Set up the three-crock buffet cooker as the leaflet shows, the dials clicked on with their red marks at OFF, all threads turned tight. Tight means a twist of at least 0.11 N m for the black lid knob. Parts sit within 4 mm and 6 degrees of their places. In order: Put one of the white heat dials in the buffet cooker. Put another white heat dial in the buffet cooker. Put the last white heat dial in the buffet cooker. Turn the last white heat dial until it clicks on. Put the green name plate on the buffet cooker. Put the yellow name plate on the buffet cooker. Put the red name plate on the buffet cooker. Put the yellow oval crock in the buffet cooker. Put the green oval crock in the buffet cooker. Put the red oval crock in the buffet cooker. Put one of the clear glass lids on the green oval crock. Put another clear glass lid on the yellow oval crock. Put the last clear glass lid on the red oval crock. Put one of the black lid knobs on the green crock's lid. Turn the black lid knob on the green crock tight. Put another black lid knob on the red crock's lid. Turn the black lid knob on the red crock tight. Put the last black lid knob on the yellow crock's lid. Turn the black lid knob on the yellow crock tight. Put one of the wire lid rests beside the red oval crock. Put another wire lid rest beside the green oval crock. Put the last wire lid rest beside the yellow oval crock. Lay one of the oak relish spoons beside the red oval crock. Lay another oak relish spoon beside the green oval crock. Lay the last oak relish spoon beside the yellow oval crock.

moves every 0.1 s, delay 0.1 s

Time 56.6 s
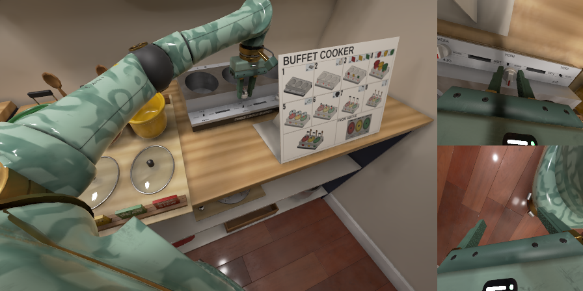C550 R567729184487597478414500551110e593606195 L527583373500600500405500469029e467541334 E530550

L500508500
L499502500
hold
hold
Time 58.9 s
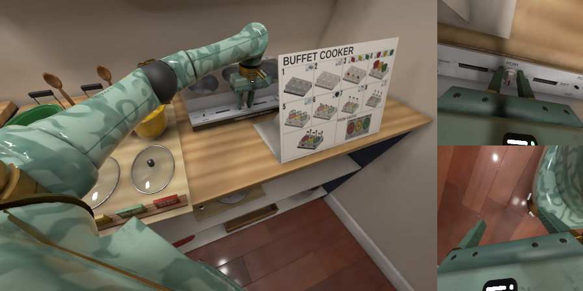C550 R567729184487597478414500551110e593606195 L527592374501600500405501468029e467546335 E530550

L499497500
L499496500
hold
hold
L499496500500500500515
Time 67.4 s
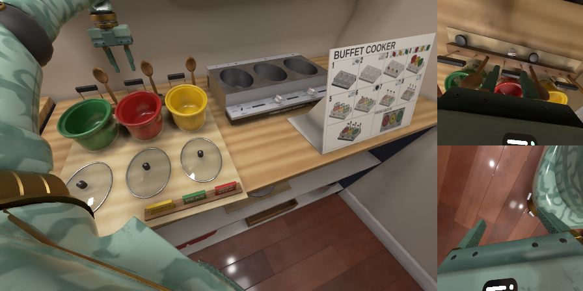C550 R567729184487597478414500551110e593606195 L419567396502600493596500529044e415522328 E530550

hold
hold
L500500500500477502500
L500500500500455503500e497501500
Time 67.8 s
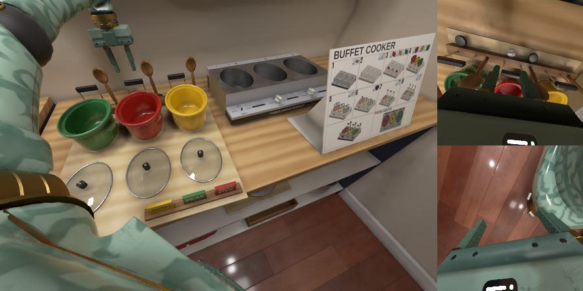C550 R567729184487597478414500551110e593606195 L419567396502600493591501541044e415522328 E530550

L500499499500447504500
L500499499500449504500
L500499500500467502500
hold
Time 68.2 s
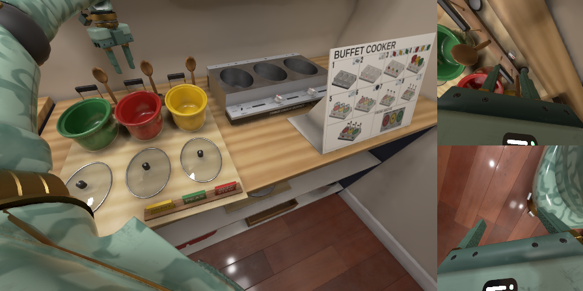C550 R567729184487597478414500551110e593606195 L419567396502600493546505589044e415522328 E530550

hold
L500499499500500500500
L500499499
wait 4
L499500499
hold
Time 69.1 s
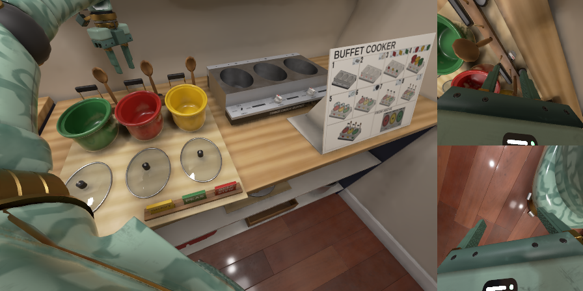C550 R567729184487597478414500551110e593606195 L419567396502600493544505589044e415522328 E530550

hold
hold
L500499500500523498500
L500499500500546497500
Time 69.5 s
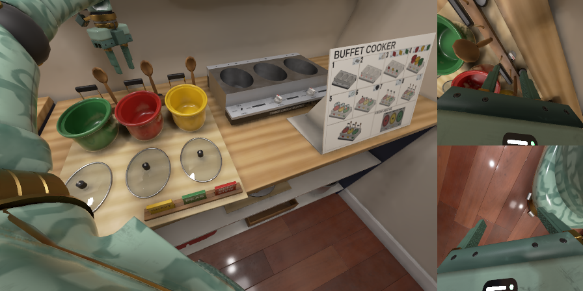C550 R567729184487597478414500551110e593606195 L418567396502600493556504583044e415522328 E530550

L500500499501554496500
L498501499501551496500
L493507498500532498500
L489512498499511499500
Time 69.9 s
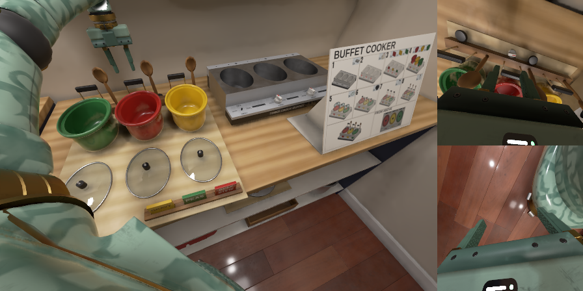C550 R567729184487597478414500551110e593606195 L417568395502600493595500530044e413525328 E530550

L491509499
L496503499
hold
hold
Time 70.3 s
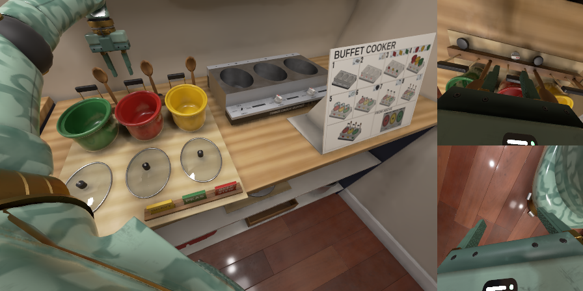C550 R567729184487597478414500551110e593606195 L415570395503600493596500529044e412526327 E530550

L500499500500500500534
hold
hold
hold
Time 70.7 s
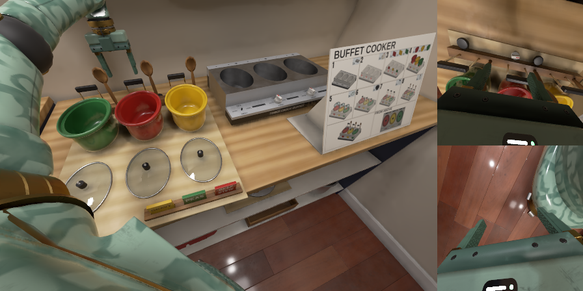C550 R567729184487597478414500551110e593606195 L415570395503600493596500528078e413526327 E530550

L500501500
L500509500
L500518500
L499527500
L499533500
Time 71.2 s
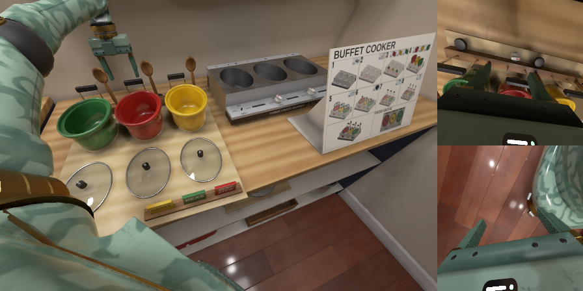C550 R567729184487597478414500551110e593606195 L415576395503600492596500529078e411529327 E530550

L500535500
L500535500
L499535500
L499533500
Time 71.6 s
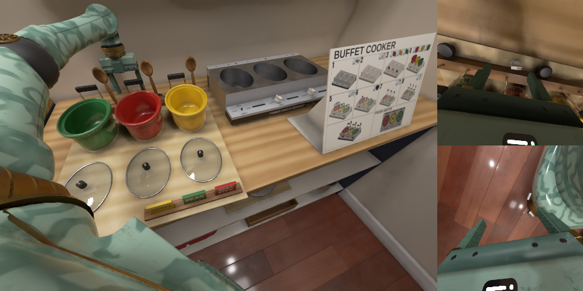C550 R567729184487597478414500551110e593606195 L415591395503600492596500529078e410535327 E530550

L499524500
L500515499
L500507499
hold
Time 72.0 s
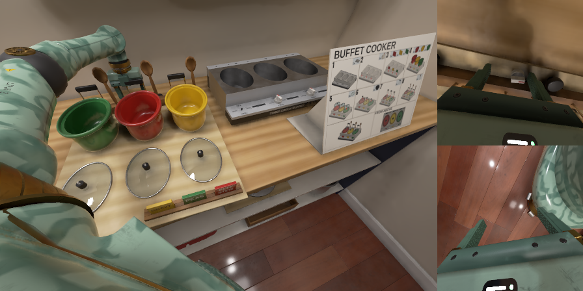C550 R567729184487597478414500551110e593606195 L415601395503600492596500529078e410539327 E530550

hold
L500499500500500500460
L500499500500500500460
L500500500500501500460
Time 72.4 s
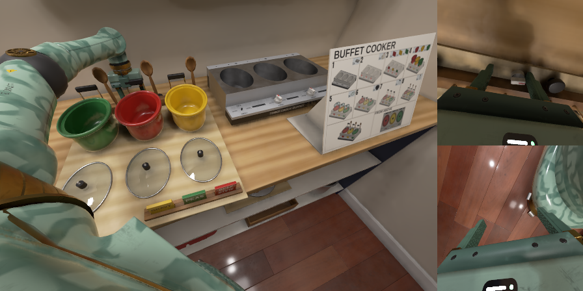C550 R567729184487597478414500551110e593606195 L415601395503600492596499529039e411539328 E530550

L500500499500500500461
hold
hold
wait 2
L500488500
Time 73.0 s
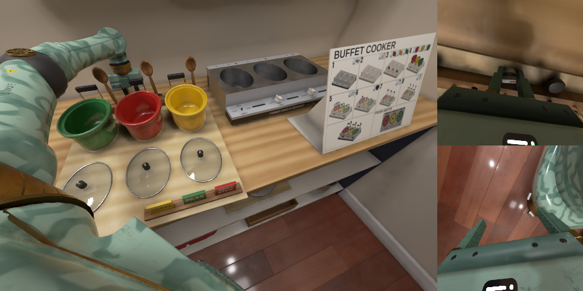C550 R567729184487597478414500551110e593606195 L415601395503600492596499529029e410539327 E530550

L500477500
L500472499
L500473499
L500473500
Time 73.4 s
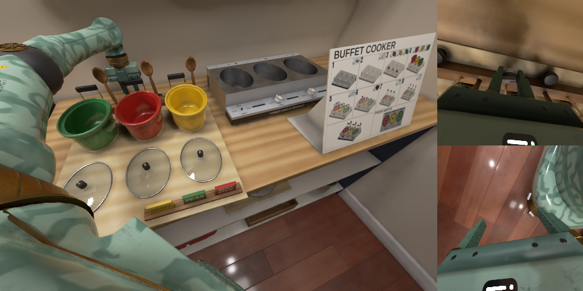C550 R567729184487597478414500551110e593606195 L415592395503600493596499529029e410535327 E530550

L500472500
L500473499
L500473499
L500473499
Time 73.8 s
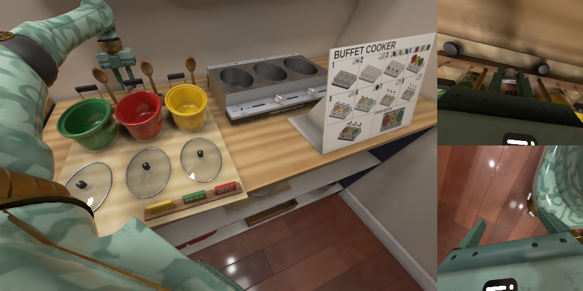C550 R567729184487597478414500551110e593606195 L415580395503600493596499529029e411531327 E530550

L501473499
L501473500
L501475498
L507484491e490491494
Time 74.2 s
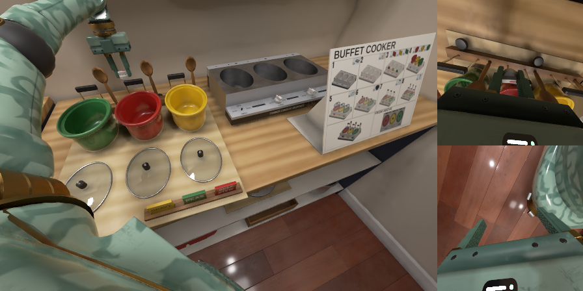C550 R567729184487597478414500551110e593606195 L415569395503600493596499529029e413526328 E530550

L512495482e473497484
L515500467e462504476
L518501456e459508470
L528502458500498499500
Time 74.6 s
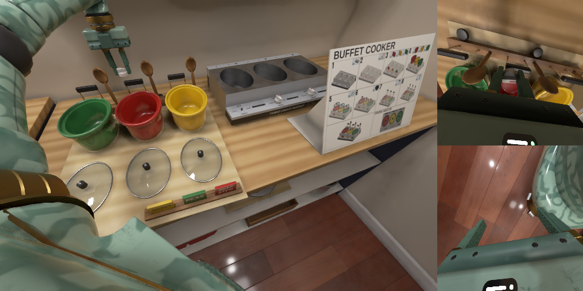C550 R567729184487597478414500551110e592606195 L420567385502600494596500528029e399527319 E530550

L541503466499496499500
L550503479499495499500
L554504487499494499500
L556504490499493499500
